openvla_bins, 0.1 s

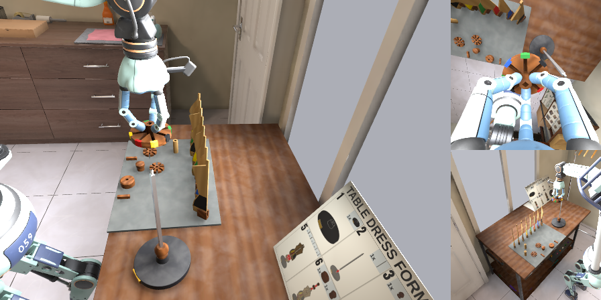R -162 -57 596, -6 79 62, -17 60 -78, 17, tips 0 -16 146, 13 7 146, -15 9 146. Base. Camera 717, 7 -79 -61

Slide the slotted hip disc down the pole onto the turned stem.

131 138 114 126 147 142 3 128 128 128 128 128 128 128 128 128 128 128 128
